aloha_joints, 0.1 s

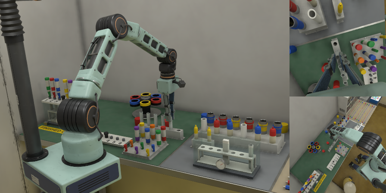R joints -26 44 -17 82 14 56 79, 585 147 966, -1 0 -100, -96 -28 1, 15. Torso joints 408. Base. Camera -589 -1055 1640, 62 72 -32, 74 -67 -7
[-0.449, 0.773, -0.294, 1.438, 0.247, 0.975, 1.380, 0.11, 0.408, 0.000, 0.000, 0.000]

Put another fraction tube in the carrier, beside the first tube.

[-0.451, 0.761, -0.297, 1.434, 0.244, 0.990, 1.382, 0.09, 0.408, 0.000, 0.000, 0.000]
